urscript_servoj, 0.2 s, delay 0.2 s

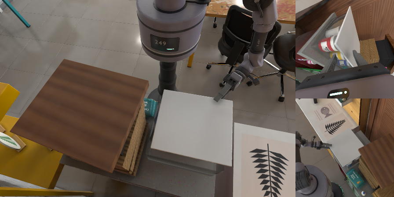R joints -75 90 77 -93 87 51, 349 303 1063, 78 -51 -37, 31 -20 93, 62. Torso joints 495. Camera 814 124 1841, -45 -18 -87, -24 97 -7
servoj([-1.3093, 1.5745, 1.3366, -1.6160, 1.5136, 0.8978])
rq_move(112)
set_torso([0.495])

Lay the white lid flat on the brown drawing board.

servoj([-1.3523, 1.7752, 1.0803, -1.8073, 1.8885, 0.6983])
rq_move(144)
